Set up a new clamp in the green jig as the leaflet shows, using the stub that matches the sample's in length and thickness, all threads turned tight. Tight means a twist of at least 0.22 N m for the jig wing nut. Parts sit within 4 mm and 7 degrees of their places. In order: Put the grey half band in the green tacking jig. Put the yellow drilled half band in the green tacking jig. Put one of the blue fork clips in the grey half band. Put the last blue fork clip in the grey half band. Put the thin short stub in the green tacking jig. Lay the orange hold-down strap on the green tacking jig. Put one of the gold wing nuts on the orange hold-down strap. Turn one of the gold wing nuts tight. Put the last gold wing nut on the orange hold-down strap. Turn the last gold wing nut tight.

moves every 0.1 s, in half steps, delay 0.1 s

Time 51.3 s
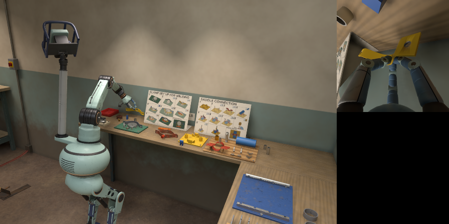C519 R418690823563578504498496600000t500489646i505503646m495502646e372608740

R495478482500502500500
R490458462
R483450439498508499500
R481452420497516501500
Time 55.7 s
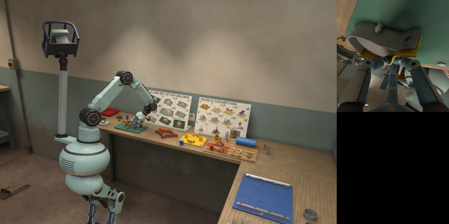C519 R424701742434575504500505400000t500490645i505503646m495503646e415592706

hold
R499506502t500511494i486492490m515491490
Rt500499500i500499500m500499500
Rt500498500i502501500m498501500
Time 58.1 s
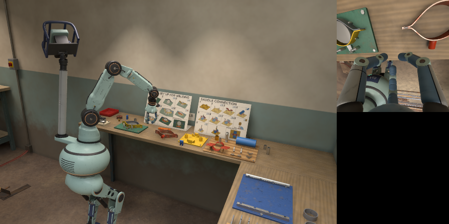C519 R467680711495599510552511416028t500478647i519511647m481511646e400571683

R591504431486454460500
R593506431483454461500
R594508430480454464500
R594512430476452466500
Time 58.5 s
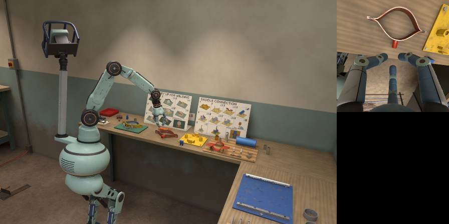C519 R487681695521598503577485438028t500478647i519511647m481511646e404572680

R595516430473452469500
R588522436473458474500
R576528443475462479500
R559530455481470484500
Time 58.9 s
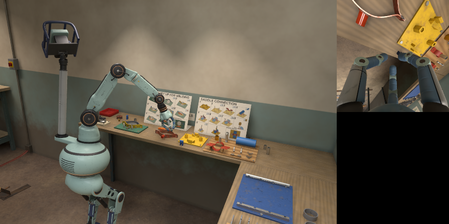C519 R507684680540591496587460472028t500478647i519511647m481511646e413577677

R541528471486480491500
R523522484491488496500
R509510495
R503502499
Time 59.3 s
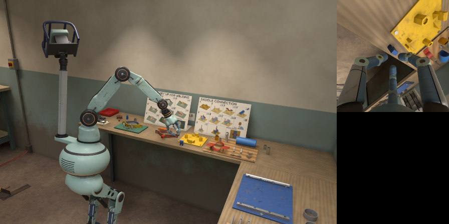C519 R515689675546589494588454487028t500478647i519511647m481511646e418580677

hold
hold
Rt500495500i504502500m496502500
hold
Ri503502500
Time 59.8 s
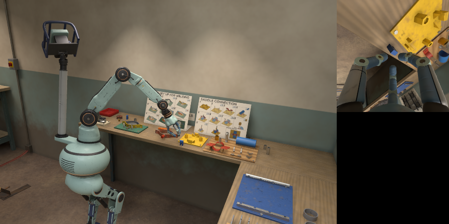C519 R515689675546588494588453487032t500476647i521512647m480512646e418580677

Rt500499500
R502504501498506499500
R504510502499516497500
R507522503501526498500
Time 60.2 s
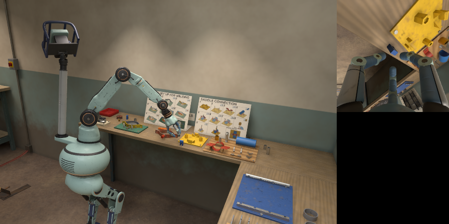C519 R516690675546588491587453485037t500473647i523513647m477513647e419581677

R513536504500534500500
R519544502500530500500
R521546497500518500500
R520540492
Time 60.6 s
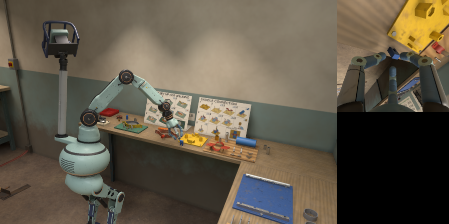C519 R519698675544588482581453467037t500473647i523513647m477513647e426588680

R514530494
R507518495
hold
hold
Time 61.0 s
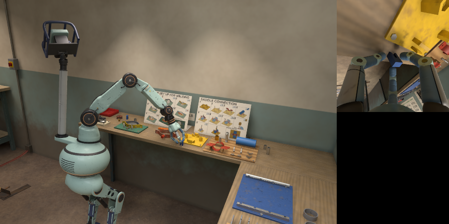C519 R521703673543588481581453465037t500473647i523513647m477513647e429591680

R500500500
hold
Rt500505500i496497500m504498500
R499498502
R499496502t500505500i496497500m504498500
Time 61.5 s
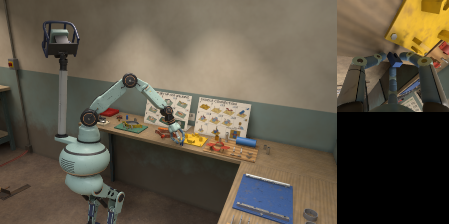C519 R521703674544588481581453466031t500477647i521512647m480512647e429591680

Rt500503499i496498499m504498499
Rt500501500i499500500m501500500
Rm501500500
hold
Rt500505500i496498500m504498500
hold
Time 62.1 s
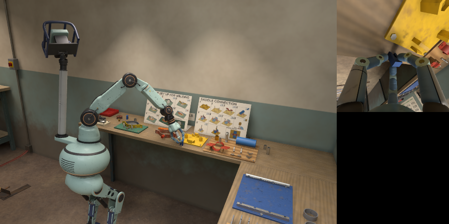C519 R521703674544588481581453466024t500480647i518510647m483510646e429591680

Rt500505500i496497500m504497500
Rt500502499i497498499m503498499
Rt500504498i494496497m506496497
hold
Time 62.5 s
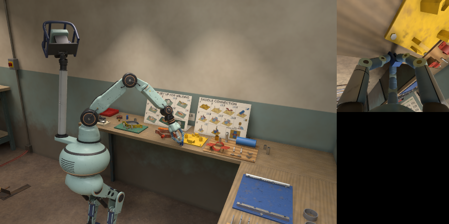C519 R521703674544588481581453466016t500486646i515508646m485508646e429591680

R500496500t500504499i493497497m507496497
R500490500t500503499
R500478500m507498497
R500464500i493498497
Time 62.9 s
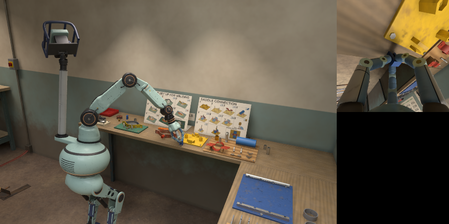C519 R521700674544588481581453466013t500487645i514506646m486506646e428590680

R500456500
R500450500
R500458500
hold
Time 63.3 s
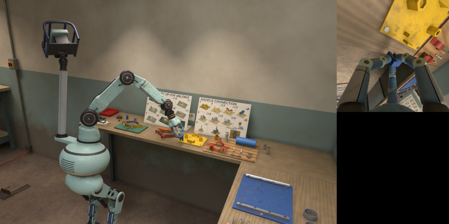C519 R521691674544588482581453465013t500488645i514506646m486506646e423586679

hold
hold
hold
R478482518500492500500
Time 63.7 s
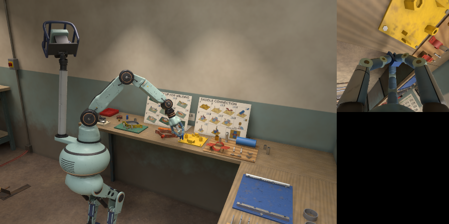C519 R521690674544588481581453465013t500488645i514506646m486506646e423585679

R455468538500482500500m507499497
R434464555500470500500
R417468567500462500500
R413476569502458501500
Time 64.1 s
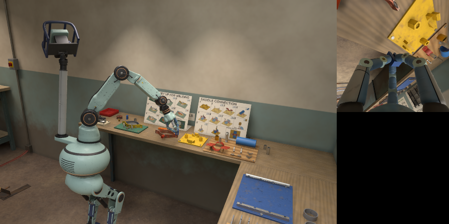C519 R508683685547588491586452483013t500488645i514506646m486507646e410576681

R412484573501452503500
R409490574499450502500
R409494574499450502500
R408496576501448503500
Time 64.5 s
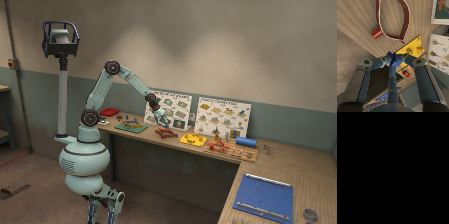C519 R488681702547588508587453515013t500488645i514506646m486507646e396569681

R410498577500448504500
R413502576500450504500i493499497
R410504577501448503500
R410506577501448503500
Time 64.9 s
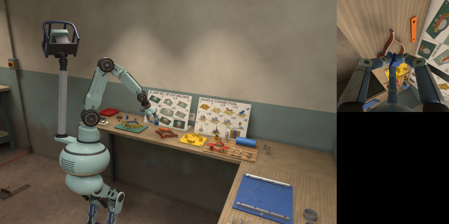C519 R469681718539589524575454547013t500488645i514506646m486507646e386565681

R410506577499446502500
R413512576499448502500
R418518574501452503500
R428524563500458504500
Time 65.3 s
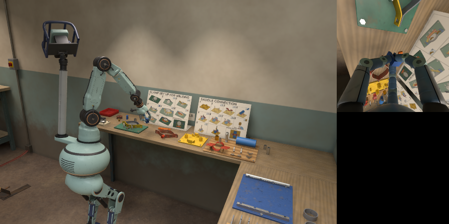C519 R450684735527589536553455572013t500488645i514506646m486507646e382565682

R443526550501466503500
R461524535501476503500
R477520520499486502500
R490512511500494500500
